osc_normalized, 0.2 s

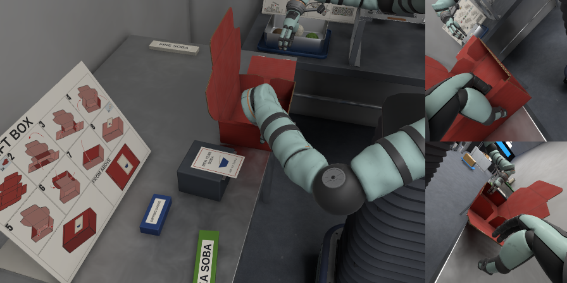R 487 -366 889, 5 25 -97, 23 94 26, 44, tips 13 11 105, 18 68 105, 3 67 105. L 476 70 840, 1 4 -100, -7 100 4, 3, tips 11 -29 104, 17 -44 105, 3 -45 105. Base. Camera 366 887 1556, 22 -71 -67, -96 -29 -1

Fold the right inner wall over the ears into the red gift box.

[0.000, -0.005, -0.106, 0.066, -0.026, 0.019, -0.10, 0.000, 0.000, 0.000, 0.000, 0.000, 0.000, 0.000, 0.000, 0.000, 0.000, 0.000, 0.000, 0.000, 0.000, 0.000, 1.00, 0.000, 0.000, 0.000, 0.000, 0.000, 0.000, 0.000, 0.000, 0.000, 0.000, 0.000, 0.000]
